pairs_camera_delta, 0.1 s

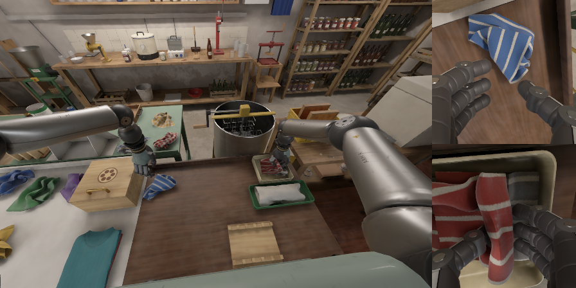R 384 119 892, 15 67 73, 98 -19 -3, 20, tips 0 -20 145, 23 18 147, 0 18 147, -23 18 146. L -317 121 701, 0 70 72, 24 -70 68, 30, tips 0 25 145, 23 -23 147, 0 -23 147, -23 -23 147. Base. Camera 777, 0 -69 -73

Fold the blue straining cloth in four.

R: position x=+2 y=-2 z=-1 rotation rx=+0.4 ry=+2.3 rz=-2.2 grip=+6 thumb thumb_x=+0 thumb_y=-3 thumb_z=+0 index index_x=+0 index_y=+3 index_z=+0 middle middle_x=+0 middle_y=+3 middle_z=+0 ring ring_x=+0 ring_y=+3 ring_z=+0 | L: position x=+0 y=+0 z=+0 rotation rx=+0.0 ry=+0.1 rz=-0.1 grip=-1 thumb thumb_x=+0 thumb_y=+0 thumb_z=+0 index index_x=+0 index_y=+0 index_z=+0 middle middle_x=+0 middle_y=-1 middle_z=+0 ring ring_x=+0 ring_y=+0 ring_z=+0 | base forward=+0 left=+0 turn_left=+0.0
